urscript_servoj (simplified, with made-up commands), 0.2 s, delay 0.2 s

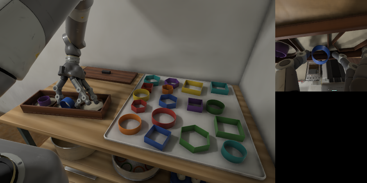R joints 11 56 41 90 -48 91 104, 493 173 50, -53 -1 -85, -8 -100 6, 72, tips 0 -49 176, 30 124 157, 0 47 178, -30 125 157. Torso joints 750. Base. Camera 15 -272 458, 82 21 -53, 24 -97 -2
servoj([0.1933, 0.9710, 0.7132, 1.5767, -0.8389, 1.5827, 1.8163])
rq_move(134)
set_thumb([0.000, -0.049, 0.176])
set_index([0.030, 0.124, 0.157])
set_middle([0.000, 0.047, 0.178])
set_ring([-0.030, 0.125, 0.157])
set_torso([0.750])
set_base([0.000, 0.000, 0.0000])

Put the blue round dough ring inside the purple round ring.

rq_move(185)
set_thumb([0.000, -0.041, 0.176])
set_middle([0.000, 0.038, 0.178])
set_base([0.000, 0.000, -0.0001])
